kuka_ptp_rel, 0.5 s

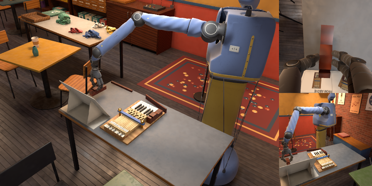R joints 38 99 -92 60 -42 30 -1, 202 -1142 117, 0 0 -100, 42 91 0, 34, tips 0 -28 176, 15 28 178, -15 28 178. Torso joints 861. Base. Camera 1926 -308 1293, -81 -20 -55, -26 97 2

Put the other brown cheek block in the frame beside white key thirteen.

PTP_REL {A1 0.01, A2 0.51, A3 0.77, A4 0.43, A5 -0.89, A6 -0.22, A7 -0.42}
GRIP(18.8)
